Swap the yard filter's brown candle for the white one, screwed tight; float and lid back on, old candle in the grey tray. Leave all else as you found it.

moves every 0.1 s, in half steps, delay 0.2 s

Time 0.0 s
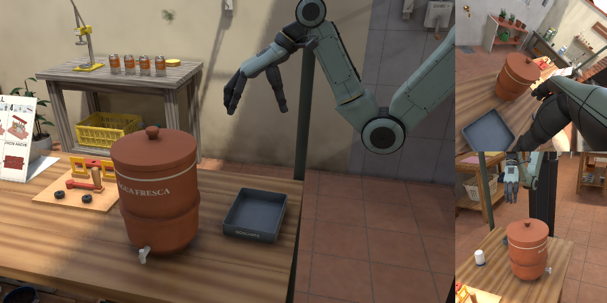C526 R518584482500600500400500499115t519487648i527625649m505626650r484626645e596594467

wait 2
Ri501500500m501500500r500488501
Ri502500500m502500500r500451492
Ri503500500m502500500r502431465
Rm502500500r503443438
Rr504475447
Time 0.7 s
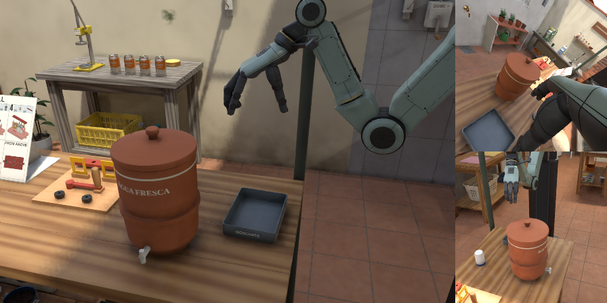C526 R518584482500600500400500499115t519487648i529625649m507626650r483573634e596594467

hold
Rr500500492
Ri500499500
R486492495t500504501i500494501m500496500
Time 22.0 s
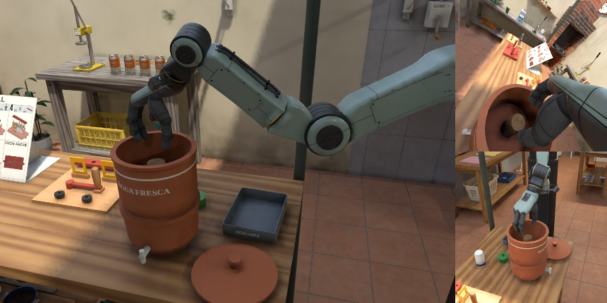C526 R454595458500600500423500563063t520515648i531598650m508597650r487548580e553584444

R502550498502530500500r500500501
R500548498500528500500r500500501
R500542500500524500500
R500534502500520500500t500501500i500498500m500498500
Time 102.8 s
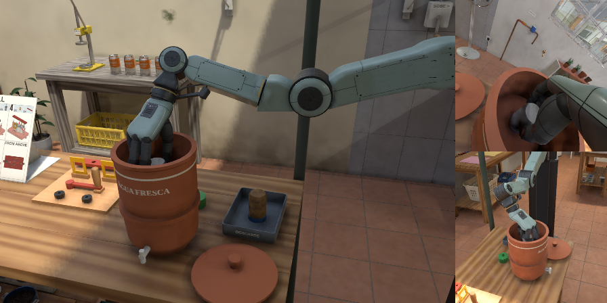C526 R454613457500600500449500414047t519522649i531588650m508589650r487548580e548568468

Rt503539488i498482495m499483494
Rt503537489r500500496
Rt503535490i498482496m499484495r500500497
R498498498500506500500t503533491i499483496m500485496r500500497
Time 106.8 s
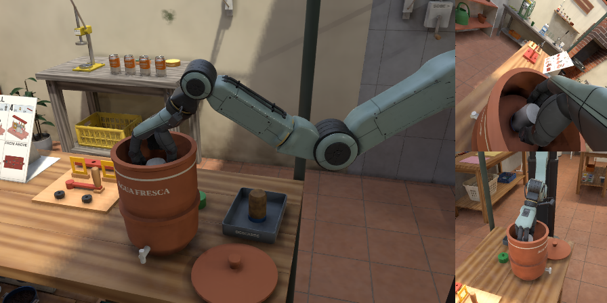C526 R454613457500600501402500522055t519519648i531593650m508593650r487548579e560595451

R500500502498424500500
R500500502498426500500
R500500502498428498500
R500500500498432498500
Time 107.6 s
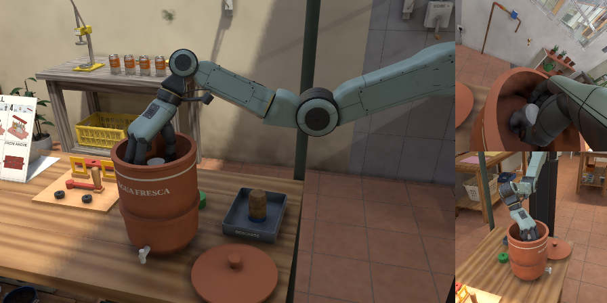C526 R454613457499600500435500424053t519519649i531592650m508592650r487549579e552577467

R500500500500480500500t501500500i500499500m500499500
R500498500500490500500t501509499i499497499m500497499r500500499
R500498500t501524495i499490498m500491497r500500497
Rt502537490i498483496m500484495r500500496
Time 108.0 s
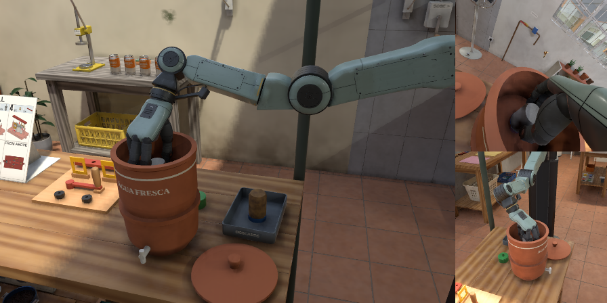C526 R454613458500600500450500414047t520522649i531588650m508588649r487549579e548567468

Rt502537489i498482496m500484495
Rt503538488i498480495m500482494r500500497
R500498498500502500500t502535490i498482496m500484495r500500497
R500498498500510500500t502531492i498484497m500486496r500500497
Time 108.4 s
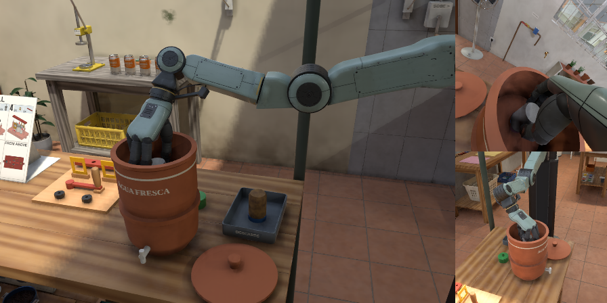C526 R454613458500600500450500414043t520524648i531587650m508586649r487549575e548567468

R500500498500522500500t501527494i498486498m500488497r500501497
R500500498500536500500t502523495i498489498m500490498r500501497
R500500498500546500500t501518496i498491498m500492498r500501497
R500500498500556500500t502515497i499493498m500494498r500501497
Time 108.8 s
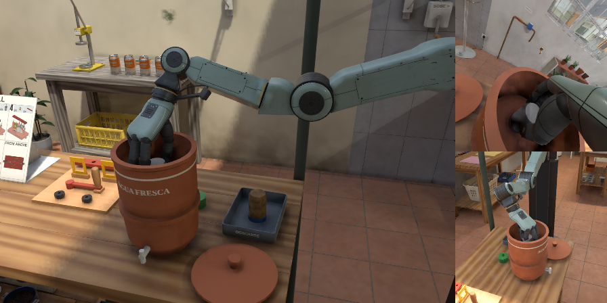C526 R454613458500600500436500423044t519524649i531587650m508587650r487550571e551576467

R500500498500566500500t501512498i499494499m500495499
R500500498500570500500t502515498m500494499r500502499
R500500498500574500500t503521496i499490498m499491497
R500500498500578500500t503522496
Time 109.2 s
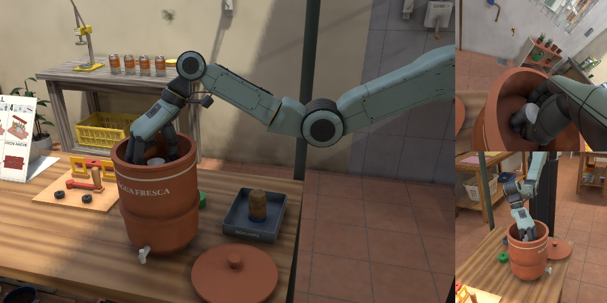C526 R454613458500600500408500461045t518523649i531587650m508587650r487551568e558590461

R500500498502578500500i498489498m500490497
R500500498502578500500
R500500498502578500500
R500500498502580498500
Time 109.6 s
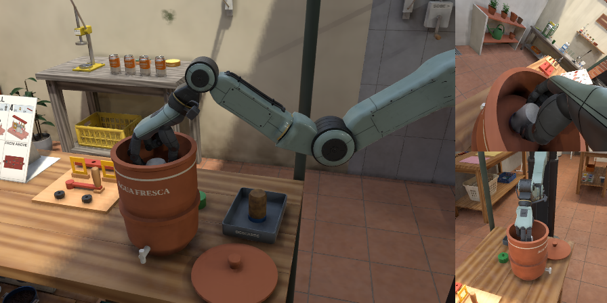C526 R454613458500600499402500520044t518523649i531587650m508587649r487552568e561596452

R500500498502582498500
R500500498502580498500t503520496i499490498m500491498
R500500496502576500500t503519496
R500500496502570500500
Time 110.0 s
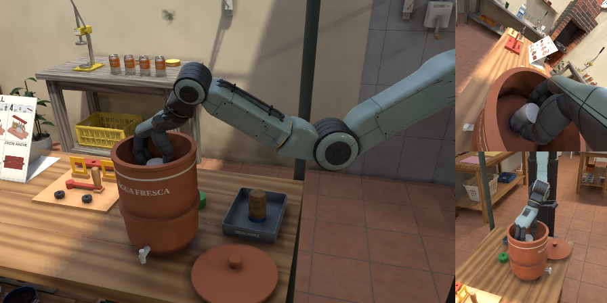C526 R454613458500600499432501573044t519524649i531587650m508587649r487552568e557590443

R500500498502564498500
R500500498500554498500t504518497
R500500498500542498500t503516497i499492498m500492498
R500500498500528498500t501507499i499496499m500497499
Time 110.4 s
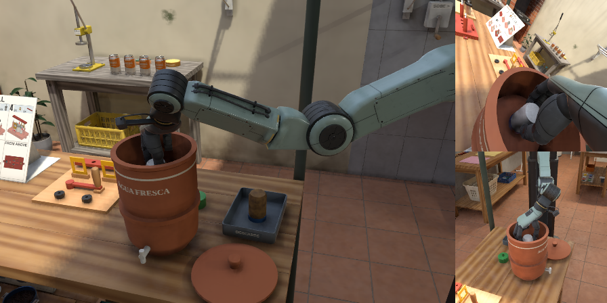C526 R454613458499600500474500597044t519524649i531587650m508587650r487552568e550576438

R500500498500518500500t499500500i499500500m500501500
Rt499499500i500501500
R500500498500496498500t500499500
R500500498500478498500t500499500m500501500
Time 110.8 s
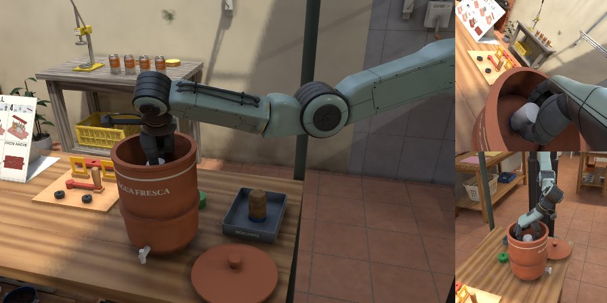C526 R454613457499600500489500599047t518522649i531589650m508589650r487552568e547568437

R500500500500462500500t500498500i500501500m500502500
R500502500500450500500t500496500i500505500m500504500r500499502
R500500500500444500500t501497500i499505500r500498506
R500500500500440500500i499502500r500499506
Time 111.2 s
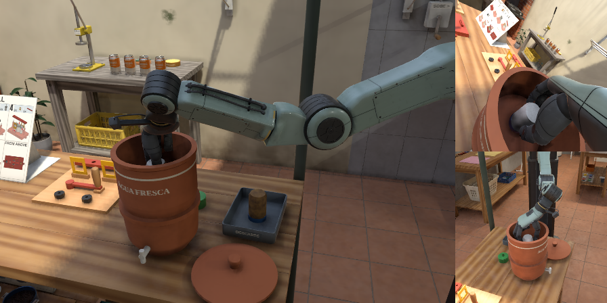C526 R454613457500600500463500593052t518520649i532591650m508592650r487552568e551580438

R500500502500434500500t501500500r500499507
R500502502498428500500r500499506
R500502502498424500500r500498505
R500500502498422502500m501500500
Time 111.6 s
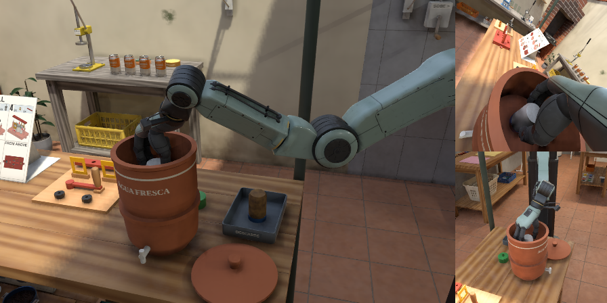C526 R454613457501600501422500563055t519519649i531593650m508593650r487550577e558592444

R502500502498422502500
R502500502498422500500
R500500502498422500500
R498500502498424500500
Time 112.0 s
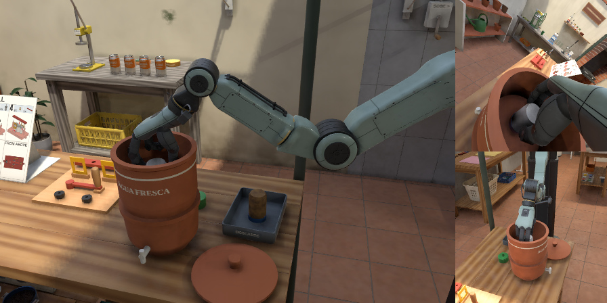C526 R454613457500600501400500507055t519519649i531593650m509593650r487548580e561596454

R500500502498426500500
R500500500498426498500
R500500500498430498500
R500498502496438500500
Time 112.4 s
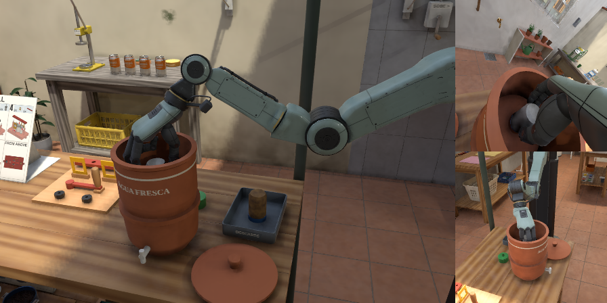C526 R454613457500600501413500451055t519519649i531593650m509593650r487548580e556588462

R500498502496446500500t500503500i500497500m500497500
R500500502498456498500t500507500i500493500m500493500
R500500500500468498500t500510500i500495500m500495500
R502498498500480500500t500499500i500495500m500495500
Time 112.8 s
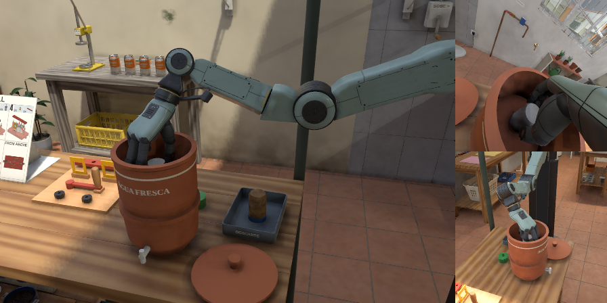C526 R454613458500600500441500419049t520521649i531590650m509590650r487548580e550573467

R500498498500488500500t500504499m500497499
Rt501519496i499490498m499491497r500501498
Rt503535491i498485496m499485495r500500496
Rt503540488i498482495m499483494
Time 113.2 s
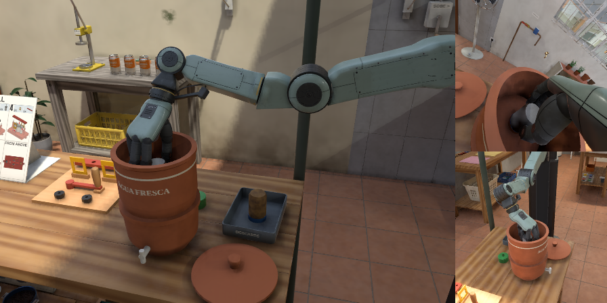C526 R454613457500600500450500413045t520522649i531586650m508586650r487548579e548566468

Rt503540487i498481495m499482494r500500497
R500498500500504500500r500500497
R500498500500512500500i498480495r500500497
R498498500500522500500r500500497
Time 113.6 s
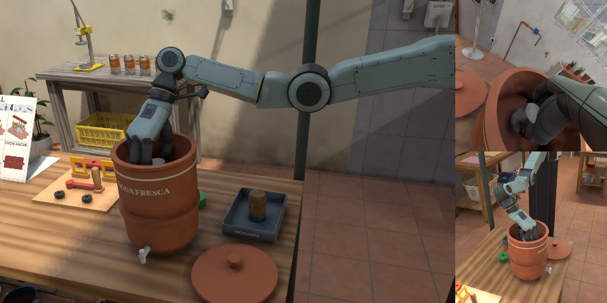C526 R454613458500600500449500414042t520524648i530586650m507586649r487549574e548567468

R498498498500534500500t503539488r500501497
R500498498500546502500t503537489i498481495r500501497
R498500500500558502500t503536489i498482495m500483494r500501497
R498500500500566500500t503534490i498483496m500484495
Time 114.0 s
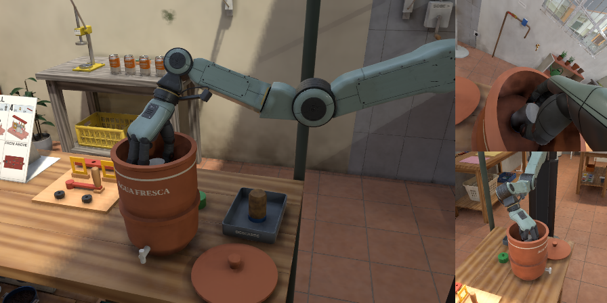C526 R454613458500600500429500429042t519524649i531586650m507586650r487549570e553580466

R498500500500572500500t502532491i498484496m500485495r500501498
R498500500500574500500r500502499
R498500500500574500500t503531492
R498500500502570500500
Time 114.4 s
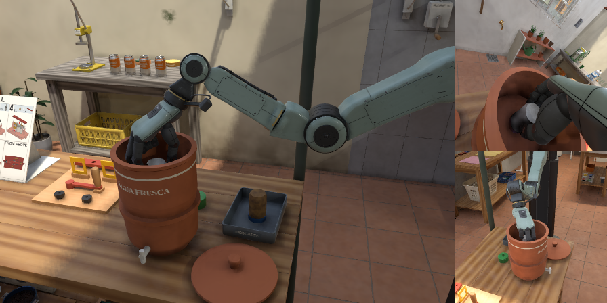C526 R454613458500600500403500475043t519524648i531586650m508586650r487551568e559592459

R500498500502564500500t503532491
R500498500502552502500
R498498500502540502500t503534490i498483496m500484495
R498498500502530500500t503536490i498482496m500483495
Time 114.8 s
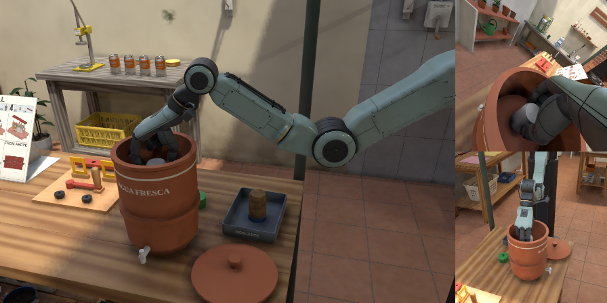C526 R454613458500600500403500522043t519524648i531586650m508586650r487552568e561596452

R498498500500526500500t504537489
R498498500500524500500t504536489
R498500500502522500500t504535490
R498500500502522500500t504534491i498483496m499484495
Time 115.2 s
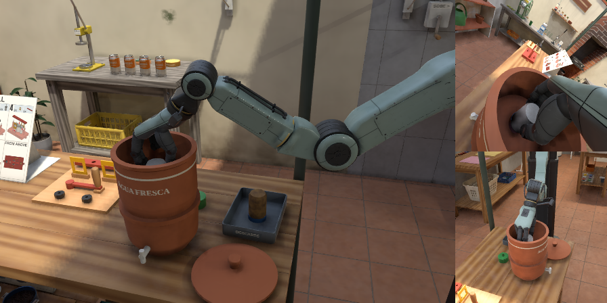C526 R454613458500600499409500542043t519524648i531586650m508586650r487552568e560595448

R500500500500524500500
R498500500500524500500t504532491i498484496m500485495
R498500500500522500500t503531492
R500500500500522500500i498485496m500486495
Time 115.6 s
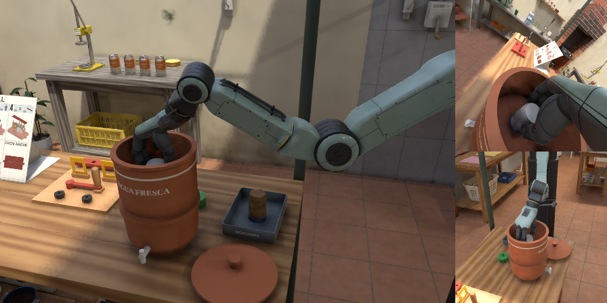C526 R454613458500600500418500557043t519524649i530586650m508586650r487552568e559593446

R498500500500522500500t504531492
R498500500502522498500
R500498500502524500500
R500498500500524500500t505533491i498484496m499485495
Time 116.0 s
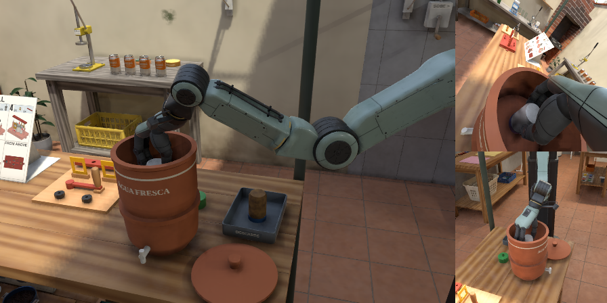C526 R454613458500600500429500570043t518524649i530586650m508586650r487552568e557591443

R500498500500522500500
R500498500500522500500t506534491m500484495
R500498500500522500500
R500500500500516500500
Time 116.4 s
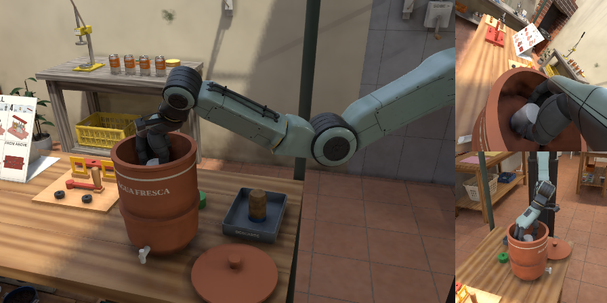C526 R454613458500600500442500582043t517524648i530586650m508586650r487552568e555587441

R500498500502512500500
R500498500500510500500
R500500500500508500500t508533491m499484495
R500498500500508500500
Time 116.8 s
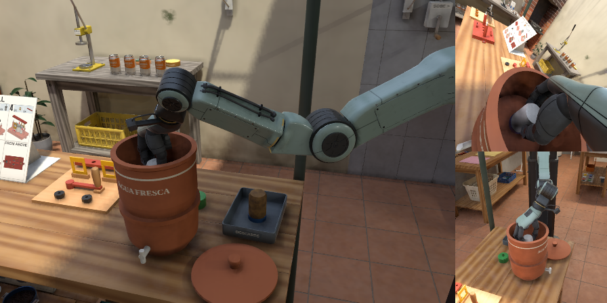C526 R454613458500600500450500587043t516524648i531585650m509587650r487552568e554585440

R500498500500510500500
R500500500500516500500
R500498500500520500500t510533491
R500498500500518500500
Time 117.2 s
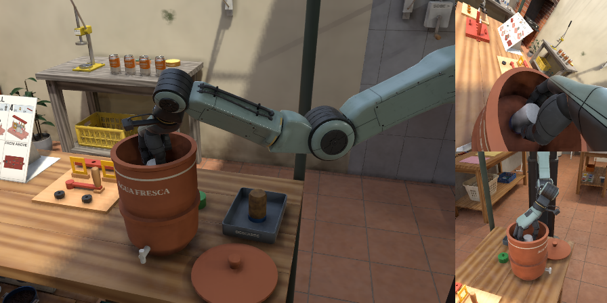C526 R454613458500600500457500590043t517524648i531585650m509587650r487552568e553582439

R500498500500512500500
R500498500500510500500
R500498500500510500500
R500498500500510500500
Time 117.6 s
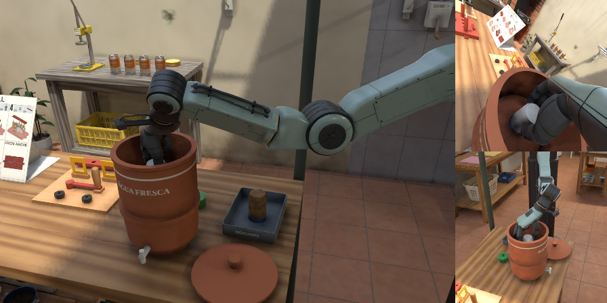C526 R454613458500600500466500594043t517524648i531585650m509587650r487552568e551579438

R500500500500498500500t512533491
hold
hold
R500500500
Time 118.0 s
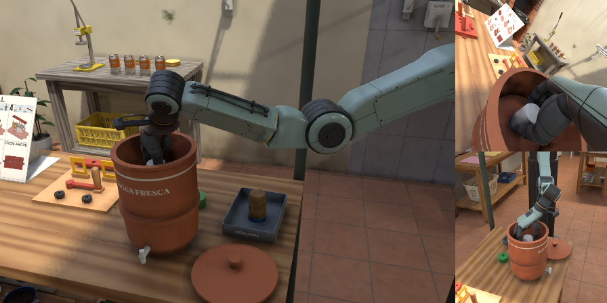C526 R454613458500600500465500594043t517524648i531585650m509587650r487552568e551579438

hold
Rt507517497i499492498m499492497
R500498500t500499500i500499500m500499500
Ri500501500m500501500
hold
Rt501500500i500501500m500501500
Ri500501500m500501500
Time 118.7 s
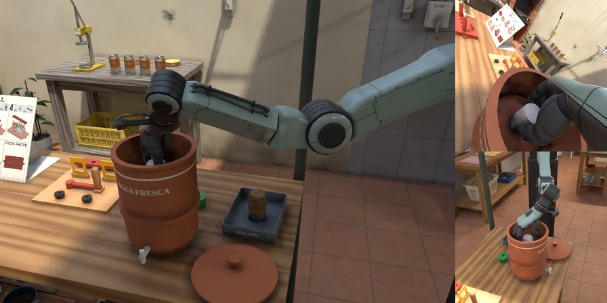C526 R454613458500600500466500594047t516521649i531587650m509588650r487552568e551579438

Rt501496500i500505500m500505500r500500501
Rt502494500i499508500m500507500r500498505
R500486500500498500500t502498500i499504500m500503500r500498506
R500464500500494500500t502498500i500504500m500503500r500498507
R502438502500488500500t501496500i500505500m500505500r500499506
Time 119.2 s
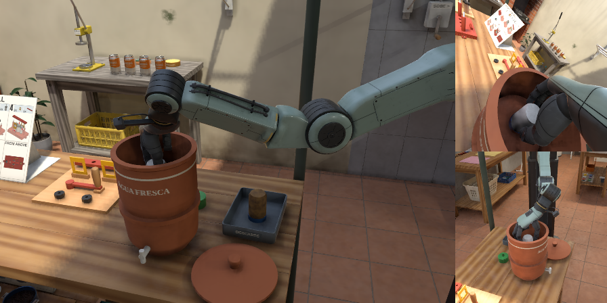C526 R454613458500600500466500594058t518517649i531594650m509595650r487550571e551578438

R504416506500480500500t501492500i500509500m500509500r500499505
R507406517500476500500t500493500
R516408531500474498500
R525426548500474498500t500498500i500502500r500500501
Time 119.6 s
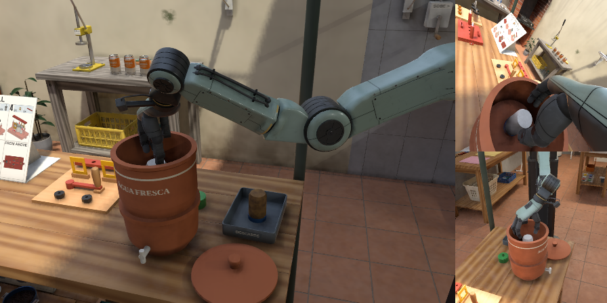C526 R454598458499600500455500589070t519511649i531601650m509601650r487548579e550576440

R533448569498474500500
R540474581498474500500
R544496587500474500500
R540524583500474498500
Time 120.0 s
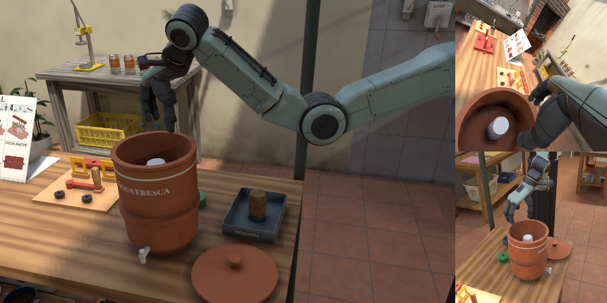C526 R460583471499600500438500578076t519509649i531604650m509603650r487548580e551580451

R535550573500474498500
R528572558500474500500
R523586546500474500500
R518592533500476500500
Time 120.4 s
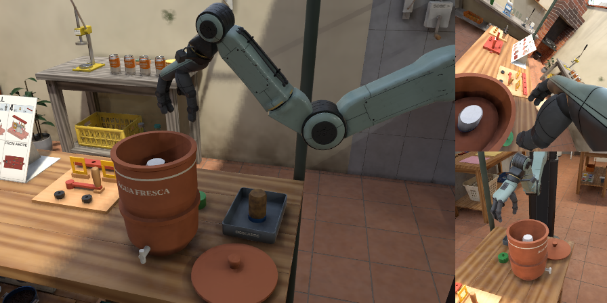C526 R469590488500600500423500564076t519508649i531604650m509603650r487548580e559592463

R514596525498476500500
R511598519498474500500
R507598515500474500500
R505600510500474500500
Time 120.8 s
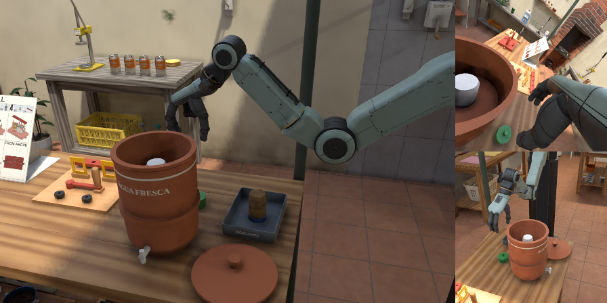C526 R472611495500600500412500547076t519508649i531604650m509603650r487548580e570604468

R503600508500474502500
R504594506500476502500
R502586502500480502500
R500566500500484502500
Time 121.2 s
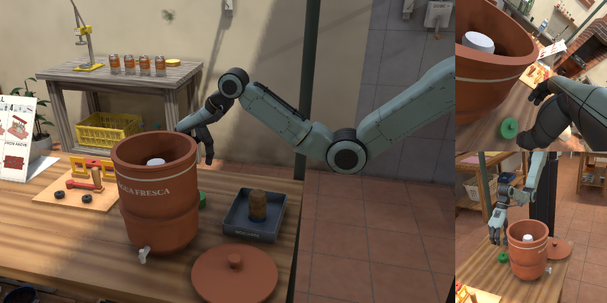C526 R473633497500600500404500528076t519508649i531604650m509604650r487548580e578612469

R500546500500488500500
R500524500500494500500
R500510500
hold
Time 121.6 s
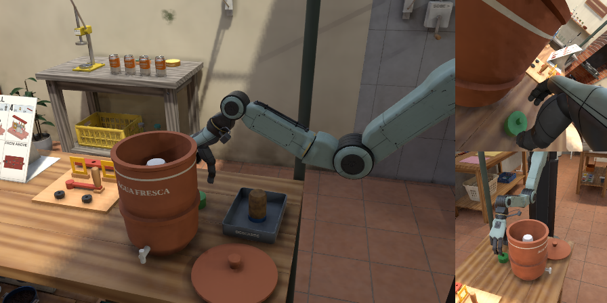C526 R473646498500600500401500516076t519508649i531604650m509604650r487548580e581614470

hold
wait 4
R502502500
hold
hold
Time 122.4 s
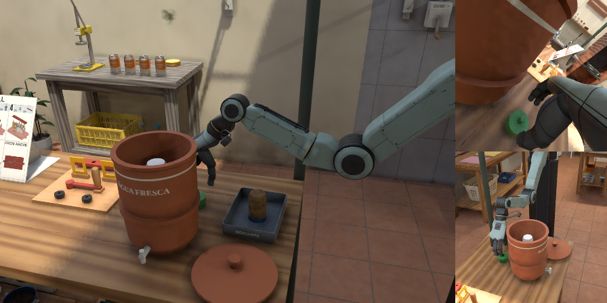C526 R473647498500600500401500516076t519508649i531604650m509604650r487548580e582614470

hold
R500522502500498500500t500504500i500497500m499496500
R500546502t500505500i500496500
R500558500t500504500i500496500
R498558500t500508500i500497500m500496499r500500499
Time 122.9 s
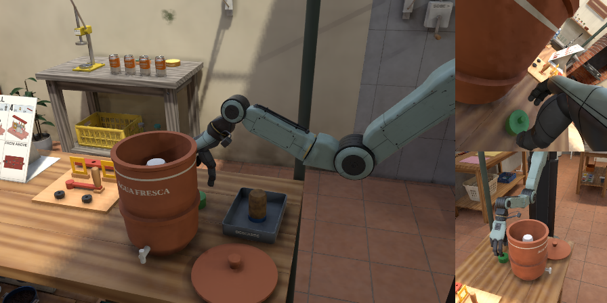C526 R474651498500600500401500516072t519510649i531602650m508601650r487548580e582615470

R500546500t500501500i500499500m500498500r499500500
R500532500t500502500i500497500m500496500r500500501
R500516500t500504500i500495500m500495500r500500501
Rt500504500m500495500
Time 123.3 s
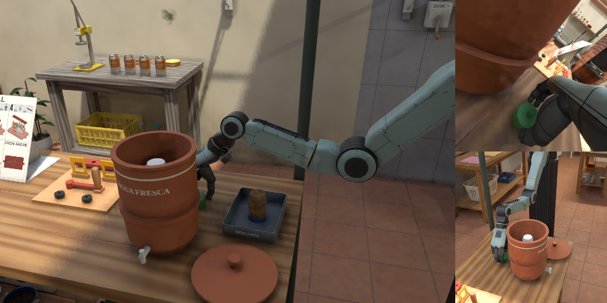C526 R473662498501600500401501516063t519516649i531599650m508598650r486548579e584616469

Rt500504500i500495500m500495500
Rt500499500i500495500m501500500
Rt500505499i500497499m500497499r500500499
Rt501522496i499491498m500490497r500500497
